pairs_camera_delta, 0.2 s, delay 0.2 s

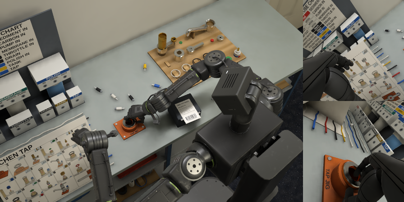R -82 97 1805, -14 53 84, -99 -11 -10, 16, tips 14 19 91, 14 57 92, 6 37 62, -8 33 55, -18 33 48. L -233 159 1447, 0 55 83, 65 64 -42, 81, tips 13 10 103, 18 -89 104, 3 -90 105, -11 -90 102, -24 -88 86. Base. Camera 1597, 1 -55 -83

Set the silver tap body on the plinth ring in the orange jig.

R: position x=+1 y=-13 z=-20 grip=-3 thumb thumb_x=+0 thumb_y=+2 thumb_z=+0 index index_x=+0 index_y=+0 index_z=+0 middle middle_x=+0 middle_y=+0 middle_z=+0 ring ring_x=+0 ring_y=+0 ring_z=+0 little little_x=+1 little_y=-1 little_z=+2 | L: position x=+0 y=+0 z=+0 rotation rx=+0.0 ry=-0.1 rz=+0.0 | base forward=+0 left=+0 turn_left=+0.0
